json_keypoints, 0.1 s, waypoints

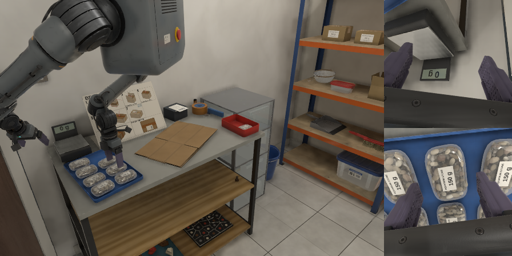R 247 -67 62, 0 0 -100, -89 45 0, 76. L 587 10 163, 18 -55 -82, 95 31 0, 94. Base. Camera -379 809 714, 25 -86 -44, -96 -26 -3
{"right": {"points": [247.5, -66.7, 182.3, 290.2, -88.7, 62.2, 204.4, -45.1, 62.3]}, "left": {"points": [565.6, 75.4, 260.9, 641.0, 27.5, 162.6, 532.6, -7.7, 162.7]}, "base": [0.0, 0.0, 0.000]}

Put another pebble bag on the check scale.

{"right": {"points": [247.5, -66.8, 162.3, 290.0, -89.1, 42.2, 204.5, -44.8, 42.3]}, "left": {"points": [564.3, 75.6, 260.3, 641.3, 27.5, 163.2, 532.9, -7.6, 161.6]}, "base": [-0.3, 0.1, 0.000]}
